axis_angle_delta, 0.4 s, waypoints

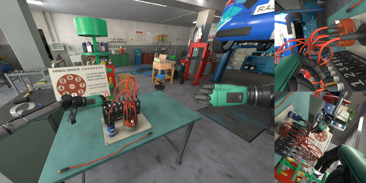R 484 -274 1185, 93 16 -33, -18 98 -5, 24, tips 15 27 124, 23 66 126, 6 67 125, -10 40 66, -21 39 60. L 677 235 1017, 82 -13 -55, 7 99 -13, 22, tips 15 -29 124, 24 -65 125, 7 -66 125, -10 -40 66, -22 -39 59. Base. Head 0 22. Camera 127 0 1383, 90 0 -44, 0 -100 0

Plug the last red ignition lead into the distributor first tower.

right position: 0.0 0.0 0.0; rotation: -0.41 0.47 -0.78 0.1; gripper: 2.4; thumb: 0.0 0.0 0.0; ring: 0.0 0.0 -0.1; little: 0.0 0.0 0.0
left position: -1.5 0.3 0.1; rotation: -0.04 0.99 -0.13 1.5; gripper: 2.1; thumb: 0.0 0.0 0.0; index: 0.0 0.0 0.0; middle: -0.1 0.2 0.0; little: 0.0 0.0 0.0
base: 0.0 0.0 0.0
